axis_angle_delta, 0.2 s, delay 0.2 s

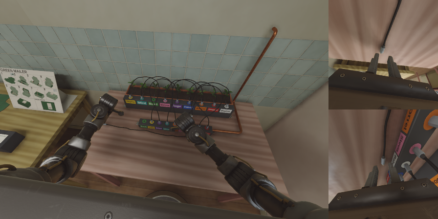R 501 -110 44, 20 -32 -93, 94 33 8, 29. L 528 457 46, -6 47 -88, -100 3 9, 25. Base. Camera 125 10 734, 62 8 -78, 12 -99 0

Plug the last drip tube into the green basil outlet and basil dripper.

right position: 0.2 0.1 -0.5; rotation: -0.89 0.27 0.37 5.3
left position: 0.1 -0.1 -0.5; rotation: 0.00 -0.02 -1.00 1.5
base: 0.0 0.0 0.0
